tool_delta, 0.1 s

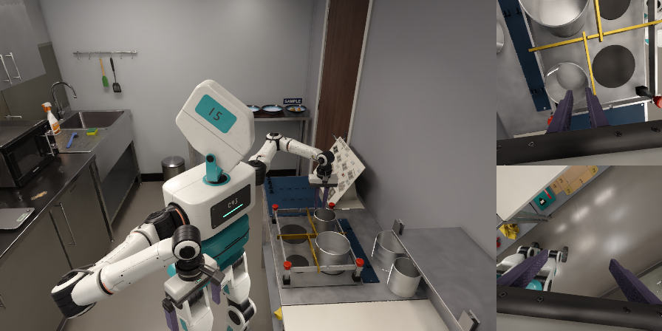R -141 736 524, 0 100 0, -66 0 -75, 128. L 345 878 1217, 0 100 0, -100 0 1, 26. Base. Camera 1046, 0 47 88, 100 1 0

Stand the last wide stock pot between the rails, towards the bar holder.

R500500500 L510484499500500481500 B500500500
